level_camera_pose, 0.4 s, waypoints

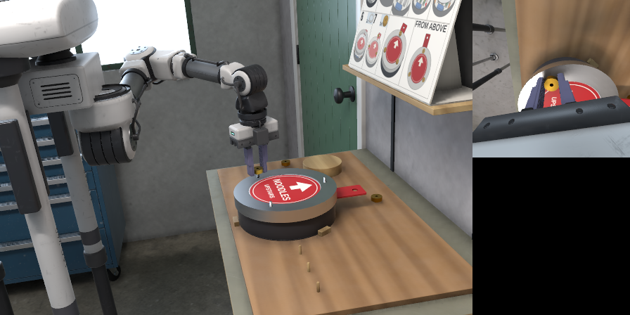R 7 456 1118, 0 100 2, 90 -1 44, 25. Base. Camera 564, -3 35 94, 100 10 0
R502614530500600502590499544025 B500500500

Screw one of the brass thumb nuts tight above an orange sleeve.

R502615530500600502590499544001
